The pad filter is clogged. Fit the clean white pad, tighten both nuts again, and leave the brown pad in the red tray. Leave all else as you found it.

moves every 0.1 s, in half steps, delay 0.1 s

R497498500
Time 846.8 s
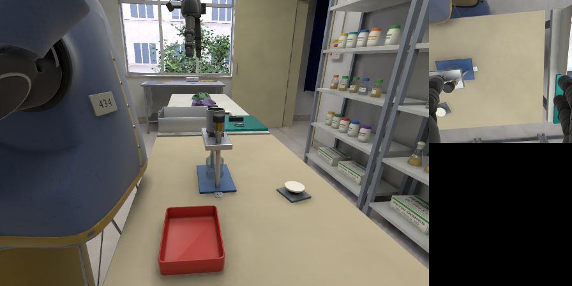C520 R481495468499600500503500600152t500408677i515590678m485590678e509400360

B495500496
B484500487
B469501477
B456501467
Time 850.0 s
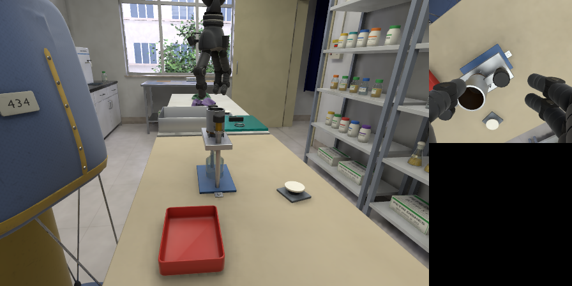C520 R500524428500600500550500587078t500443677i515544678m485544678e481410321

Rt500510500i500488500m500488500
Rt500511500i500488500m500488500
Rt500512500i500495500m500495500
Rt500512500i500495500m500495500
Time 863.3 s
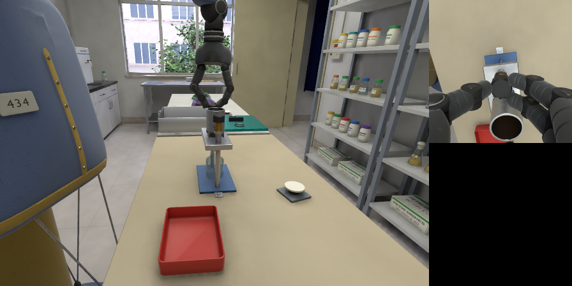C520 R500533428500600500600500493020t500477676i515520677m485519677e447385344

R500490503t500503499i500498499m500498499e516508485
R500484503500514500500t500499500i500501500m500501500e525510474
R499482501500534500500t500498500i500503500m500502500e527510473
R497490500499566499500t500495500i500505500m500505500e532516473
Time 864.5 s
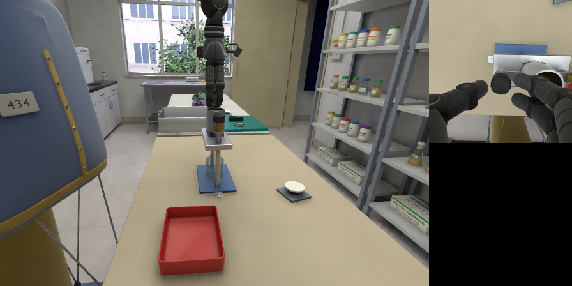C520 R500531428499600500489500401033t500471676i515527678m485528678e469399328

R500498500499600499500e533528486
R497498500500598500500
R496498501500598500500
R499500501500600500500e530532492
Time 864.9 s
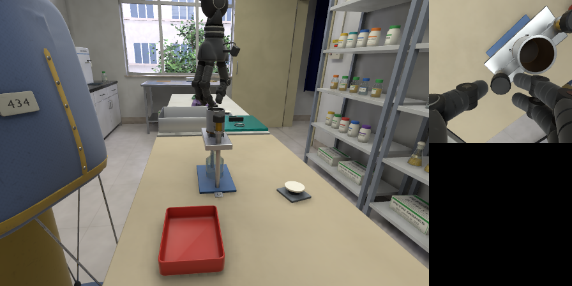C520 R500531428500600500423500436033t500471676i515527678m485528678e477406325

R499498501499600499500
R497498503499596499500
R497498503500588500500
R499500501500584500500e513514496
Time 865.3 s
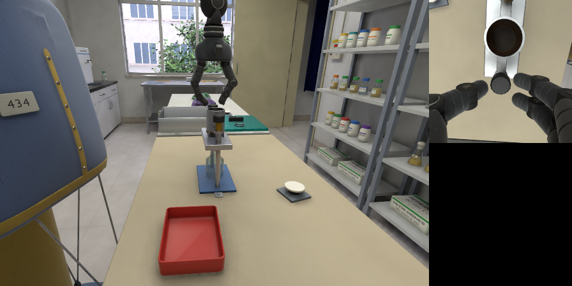C520 R500531428500600500400500503033t500471676i515527678m485528678e483412323

R499500501500590500500
R497498503500596500500e519524497
R499498501500596500500
R499498501500596500500
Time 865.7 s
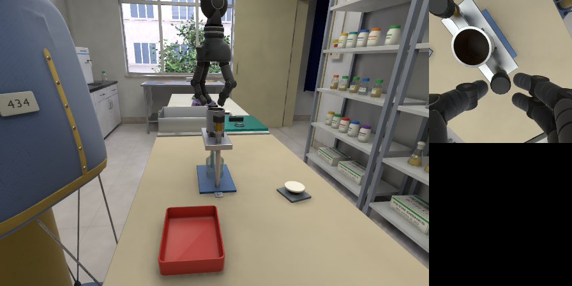C520 R500531428500600500427500568033t500471676i515527678m485528678e486417322

R497498500500596500500e524530494
R497498500500594500500
R497498500500594500500
R499500501500594500500e520530498
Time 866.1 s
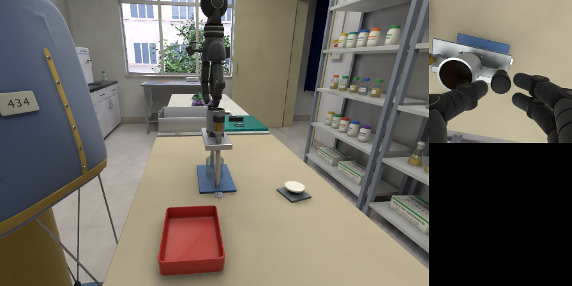C520 R500531428500600500491500600033t500471676i515527678m485528678e491424321

R499500501500594500500
R497498503500594500500
R499498501500588500500e513524499
R499500501500556500500
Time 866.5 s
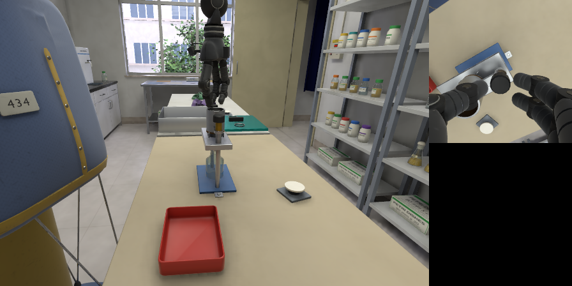C520 R501531428500600500557500582033t500471676i515527678m485528678e495429320

hold
hold
hold
R499508501t500504500i500495500m500496500e499496499
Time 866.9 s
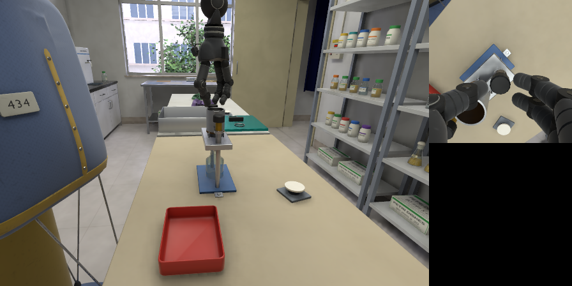C520 R500531428500600500564500577033t500471676i515527678m485528678e495430320

R499516501e496492501
R497512500e493488501
R497506500t500500501i500495500m500496500e493488501
R499502501500496500500t500499500m500496500e501500499
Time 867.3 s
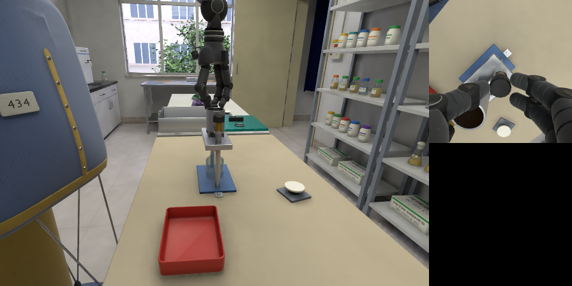C520 R500534428500600500564500577026t500474676i515522678m485524678e493426321

R499500501500488500500t500499500e509514498
R499500501500456500500t500505499i500497499
R499500501500420500500t500514495i500491496m500492497
R496498501500404500500t500521492i500485494m500487495e483472502
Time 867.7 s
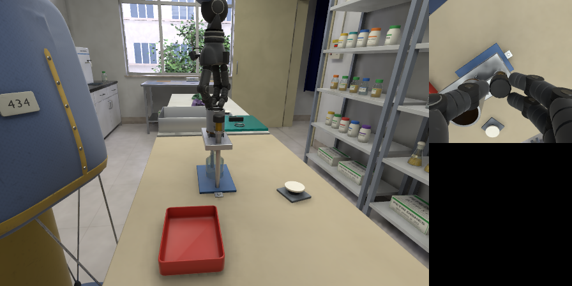C520 R500534428500600500535500594023t500474676i515520678m485520677e493426321

R499496501500404500500t500524490i500482493m500485494
R499496501500404500500t500525490i500481493m500484494
R497496503500404500500t500524490e477470505
R497496503500402500500
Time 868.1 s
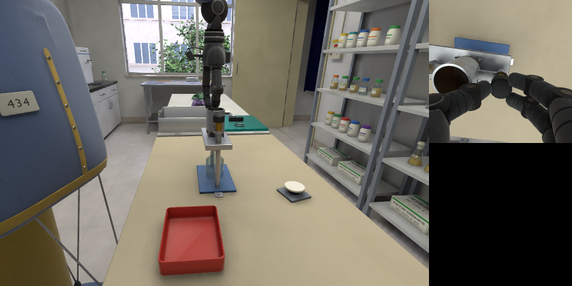C520 R500534428500600500463500593020t500476676i515519677m485519677e488419322

R497496503500402500500m500485494
R497496503500404500500t500522491i500482493e476470506
R497496503500404500500
R496496501500404500500
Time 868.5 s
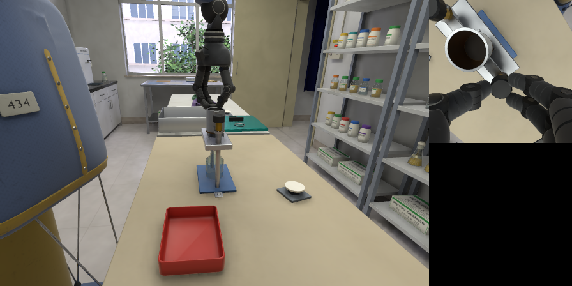C520 R501534428500600500410500543020t500476676i515519677m485519677e483413324

R497496500500404500500m500486495e473468509
R497496500500402500500i500483493
R497498500500402500500
R497496500500400500500e470468511
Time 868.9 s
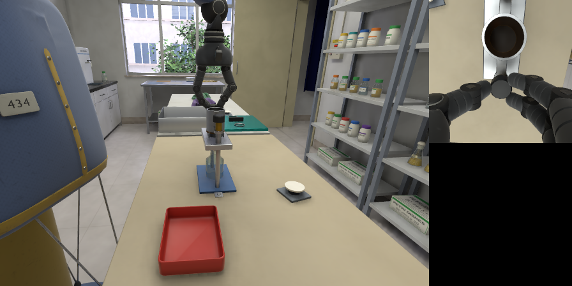C520 R501534428500600500404500470020t500476676i515519677m485519677e476406327

R497496500500398500500
R497498500500398500500e465468515
R497498500500400500500
R497498500500400500500
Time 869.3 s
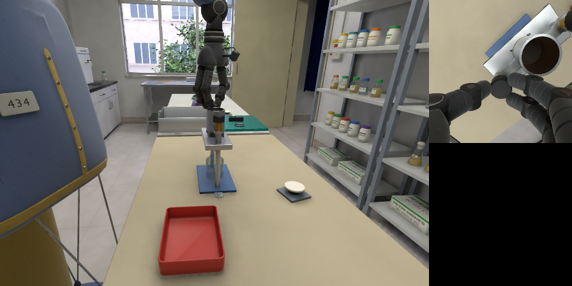C520 R500534428500600500453500412020t500476676i515519677m485519677e468398331

R497498500500398500500e464472519
R499498499500398500500
R499498499500400500500
R499498501500400500500e462474524
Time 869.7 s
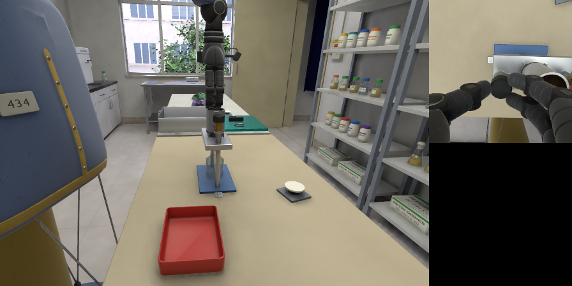C520 R500534428500600500528500404020t500476676i515519677m485519677e460392335

R500498500500398500500
R500498500500398500500t500521492m500486495
R499498501500402500500e462480529
R499498501500410500500
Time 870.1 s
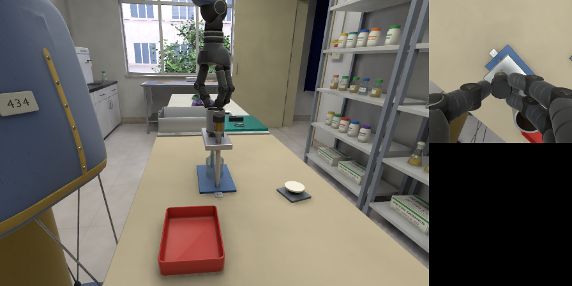C520 R500534428500600500587500450020t500476676i515519677m485519677e451387342

R499498501500416500500
R499498501500438500500e491498508
R499500501500472500500
hold
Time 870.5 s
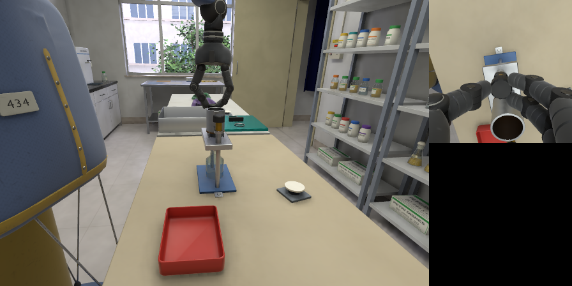C520 R500534428500600500600500493020t500476676i515519677m485519677e447385344

hold
R499492501t500514495i500488496m500491497e509504492
R499486501500504500500t500504499i500497499m500497499e515506484
R499482501500516500500t500499500i500501500m500501500e525510474
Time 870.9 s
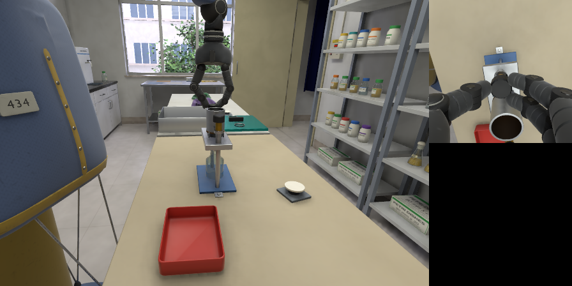C520 R500533428500600500600500492021t500476676i515520678m485519677e449386343

R499478501500532500500t500498500i500502500m500502500e525508474
R497488500500562500500t500496500i500505500m500504500
R497496503499590499500i500507500m500507500
R499500501499602499500t500497500i500506500m500506500
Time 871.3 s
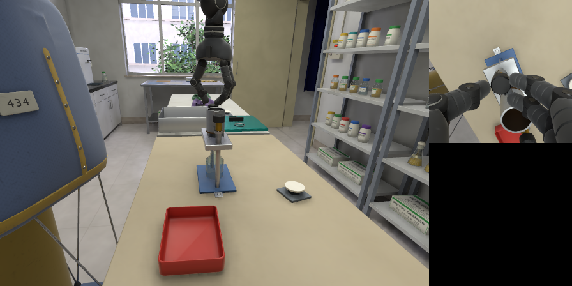C520 R500531428500600500586500449027t500473676i515523678m485522677e455389337

R499498501500602500500m500505501
R499498501501598499500e539528475
R499498501499598499500
R496498501499600499500i500501500
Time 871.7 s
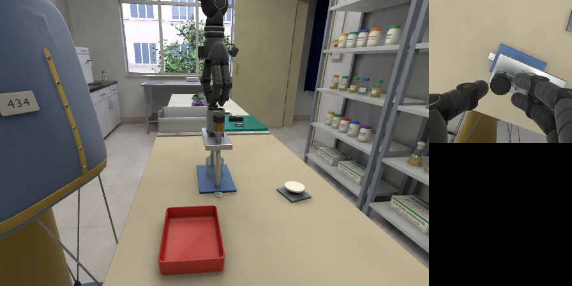C520 R501531428500600500526500404032t500472676i515527678m485527678e464395331

R497498503500600500500
R499500501500598500500e536530483
R500500500500598500500
R497498500499600499500
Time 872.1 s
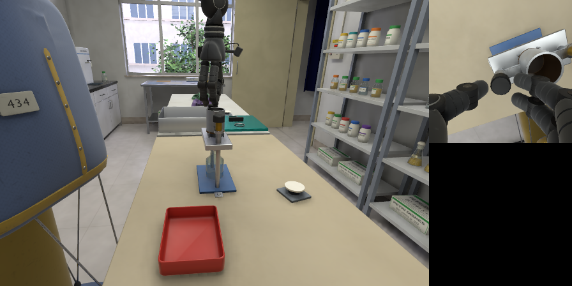C520 R500531428500600500453500412033t500472676i515527678m485527678e473402327

R497498500499600499500e530532489
R497498503500598500500
R497498503500598500500
R499500501500596500500e529532493
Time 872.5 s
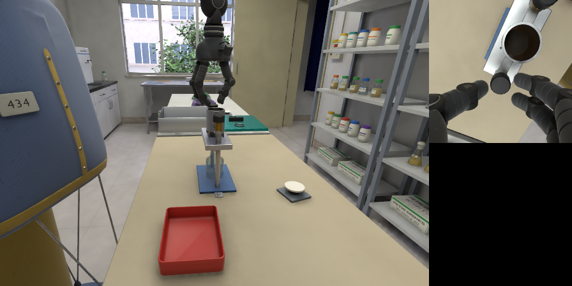C520 R500531428500600500405500469033t500472676i515527678m485527678e480409324

R499500501500590500500e517518498
R499498501500586500500e510512499
R497498503500590500500
R499498501500596500500
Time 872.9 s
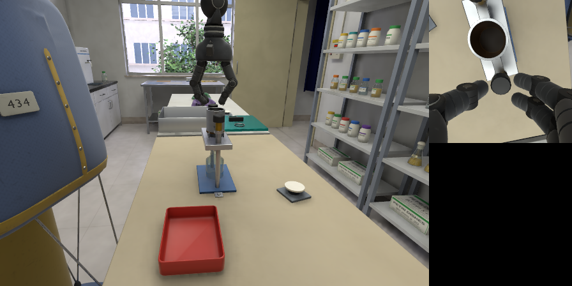C520 R500531428500600500407500537033t500472676i515527678m485527678e483413322

R500498500500598500500e524530497
R499498501499596501500
R497498503500594500500
R496500501500594500500e522530494
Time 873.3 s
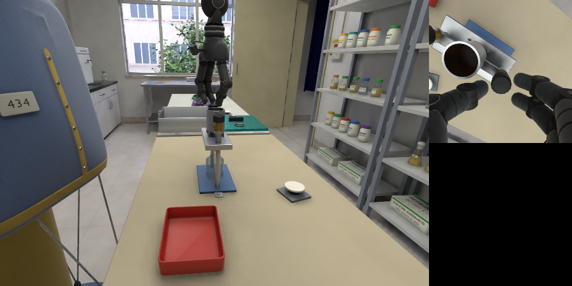C520 R501531428500600500456500590033t500472676i515527678m485527678e489420321

R497500500500594500500
R499498501500594500500
R499498501500594500500e518528499
R499498501500592500500
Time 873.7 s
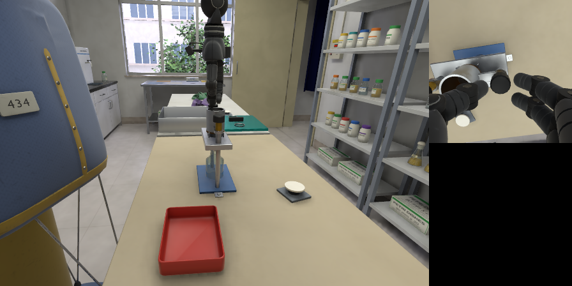C520 R501531428500600500527500596033t500472676i515527678m485527678e493426320

R496498501500586500500e508512500
R496500501500556500500e499498501
R499498501500522500500
R499498501
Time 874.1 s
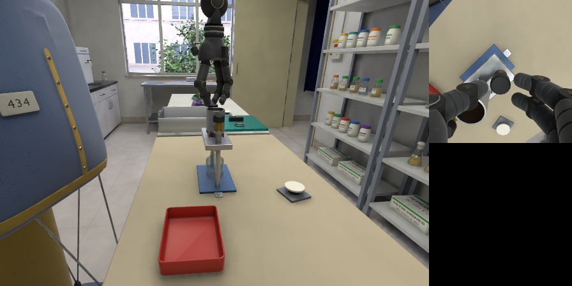C520 R500531428500600500565500576033t500472676i515527678m485527678e493427320

hold
Rt500501500i500498500m500498500
R499508501t500504500i500496500m500495500e497496503
R499518501e496492504
R497514500t500504500i500496500m500495500
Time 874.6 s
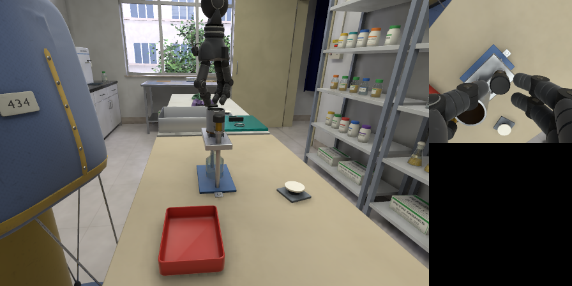C520 R501532428500600500565500576029t500474676i515525678m485524678e493426321

R497506500t500499500i500496500m500495500
R499504501500496500500i500496500
R500502503499492499500t500502500i500499500m500499500
R499500501499462499500t500514496i500493497m500492497
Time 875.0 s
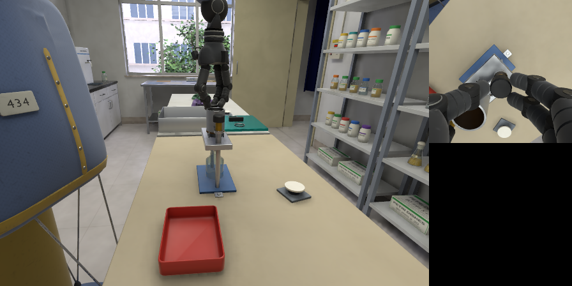C520 R500534428500600500563500578025t500473676i515521678m485520678e493426321

R497498500500426500500t500524491i500486494m500485494e486480499
R499498501500408500500t500527489i500482493m500481492
R499498501500402500500t500524490m500483493e480472505
R498496504500402500500m500482493
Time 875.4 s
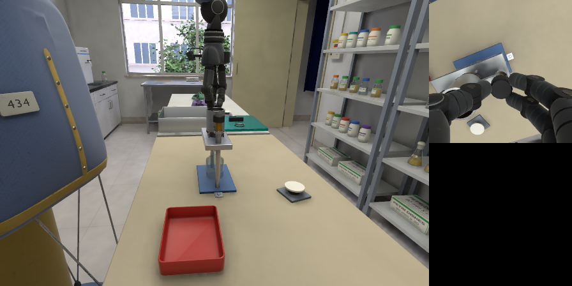C520 R500534428500600500512500599020t500477676i515520677m485518677e489420322

R498496504500404500500t500522491i500483494m500483493e477470505
R497496503500404500500t500521491i500484494m500484494
R497496503500402500500i500485495
R497496503500402500500t500521492m500485494e476468509
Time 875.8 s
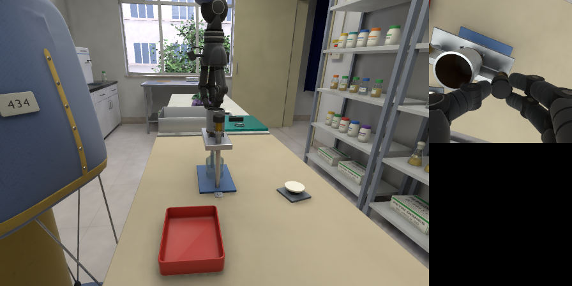C520 R501534428500600500442500581020t500477676i515520677m485518677e484414324

R496496501500404500500
R496498501500404500500t500520492e471468510
R496498501500402500500i500486495
R496498501500402500500m500486495
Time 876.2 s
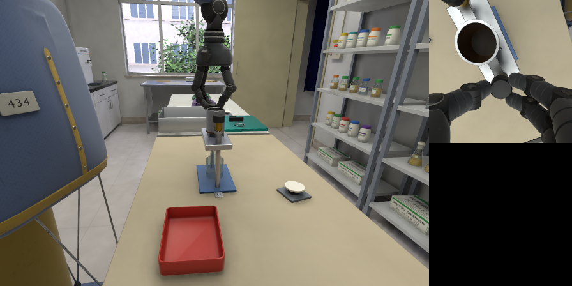C520 R501534428500600500402500521020t500476676i515520677m485518677e477406326

R497498500500402500500t500520492e470470514
R497498500500400500500
R497498500500400500500
R497498500500400500500e465472518
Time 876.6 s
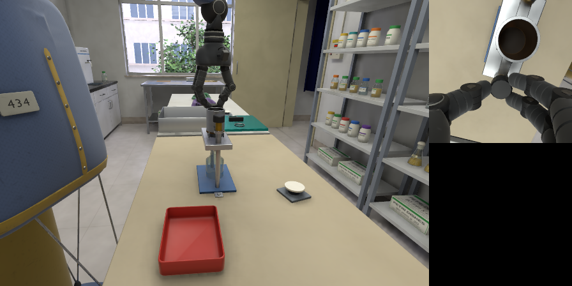C520 R500534428500600500415500447020t500476676i515520677m485518677e470400330

R497498500500398500500
R497498500500398500500
R497498500500398500500e464472522
R499498499500398500500
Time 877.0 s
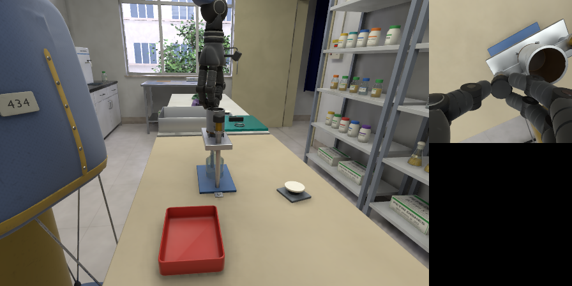C520 R500534428500600500476500403020t500477676i515520677m485518677e461393335

R499498499500400500500
R499498499500400500500e460478528
R500498500500398500500
R500498500500398500500
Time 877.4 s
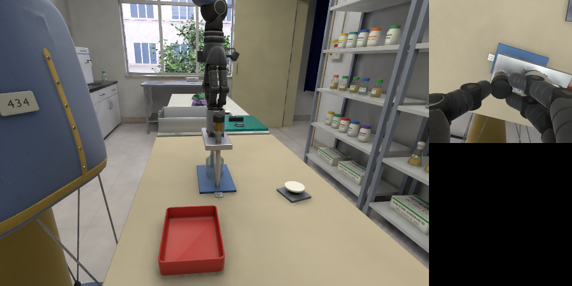C520 R500534428500600500551500414020t500477676i515520677m485519677e452387341

R500500500500400500500
R500500500500408500500e476490521
R499498501500414500500e501500501
R499500501500432500500e510506496
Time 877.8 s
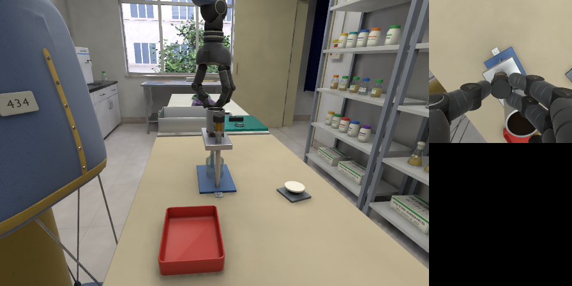C520 R500534428500600500596500471020t500476676i515520677m485518677e447385344

R501500501500468500500
R500500503500492500500t500519492i500487495m500487495
hold
hold
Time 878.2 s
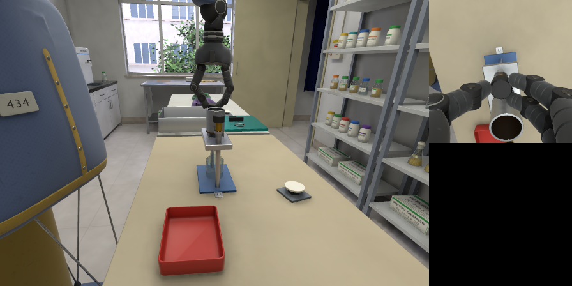C520 R500534428500600500600500494020t500477676i515520677m485518677e447385344

R500492503t500510497i500493498m500493498e510504491
R500486503500504500500t500501500i500499500m500499500e516506482
R500482503500516500500t500499500i500501500m500501500e524510473
R499478501500534500500t500498500i500503500m500503500e525510472
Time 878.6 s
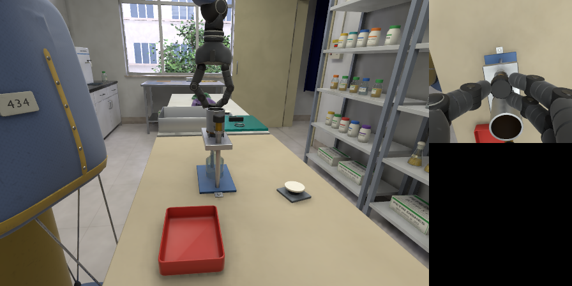C520 R500533428500600500600500492022t500475677i515520678m485519678e450386341

R497486500500566500500t500497500i500504500m500504500
R497494503500592497500t500497500i500505500m500507500
R499498501499600499500t500498500i500504500m500506500
R499498501500600500500t500498500i500503500
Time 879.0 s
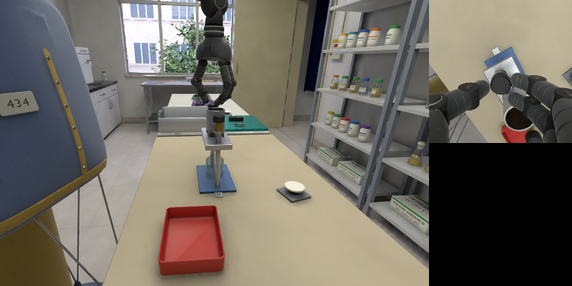C520 R500530428500600500581500441029t500473677i515524677m485524678e458390335

R499498501500600500500
R499498501500600500500i500502500m500501500e538528482
R497500503499598499500
R497498503499598499500
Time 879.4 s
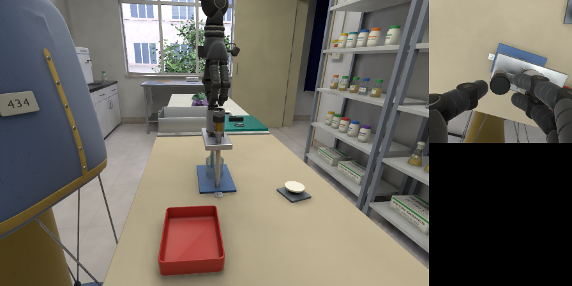C520 R501530428500600500517500401033t500471677i515527678m485527678e466396330

R499498501500600500500
R499498499500600500500e536532483
R497500500500598500500
R497498503499598499500
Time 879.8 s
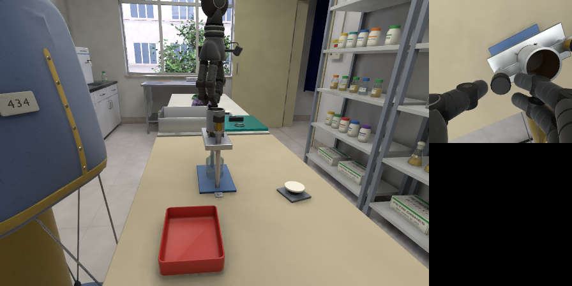C520 R501530428500600500444500417034t500471677i515528678m485527678e475404325

R497498503499600499500e530532492
R497498503500600500500
R499500501500596500500
R499500501500590500500e517520498
